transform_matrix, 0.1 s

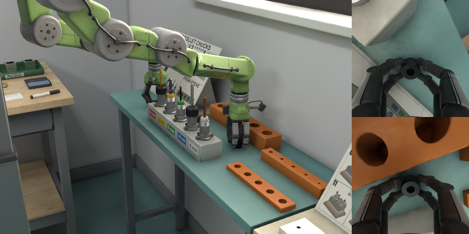R 635 -129 18, 0 0 -100, -35 -94 0, 26, tips 19 -20 147, 18 22 147, -18 21 147, -18 -21 147. L 541 322 18, 0 0 -100, -76 64 0, 27, tips 19 21 147, 18 -22 147, -18 -22 147, -18 22 147. Base. Camera -125 -1180 655, 41 82 -39, 89 -45 -1
right matrix: 0.938 -0.347 -0.001 0.635 -0.347 -0.938 0.000 -0.129 -0.001 0.000 -1.000 0.018; gripper: 0.026; thumb: 0.019 -0.020 0.147; index: 0.018 0.022 0.147; middle: -0.018 0.021 0.147; ring: -0.018 -0.021 0.147
left matrix: -0.644 -0.765 0.003 0.541 -0.765 0.644 0.000 0.322 -0.002 -0.002 -1.000 0.018; gripper: 0.027; thumb: 0.019 0.021 0.147; index: 0.018 -0.022 0.147; middle: -0.018 -0.022 0.147; ring: -0.018 0.022 0.147
base: 0.000 0.000 0.000

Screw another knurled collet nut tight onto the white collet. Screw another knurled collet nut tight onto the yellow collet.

right matrix: 0.938 -0.347 0.001 0.635 -0.347 -0.938 0.000 -0.129 0.001 0.000 -1.000 0.018; gripper: 0.010; thumb: 0.019 -0.019 0.146; index: 0.018 0.017 0.147; middle: -0.018 0.020 0.146; ring: -0.018 -0.015 0.146
left matrix: -0.644 -0.765 0.004 0.541 -0.765 0.644 0.001 0.322 -0.003 -0.003 -1.000 0.019; gripper: 0.021; thumb: 0.019 0.020 0.147; index: 0.018 -0.017 0.147; middle: -0.018 -0.017 0.147; ring: -0.018 0.017 0.147
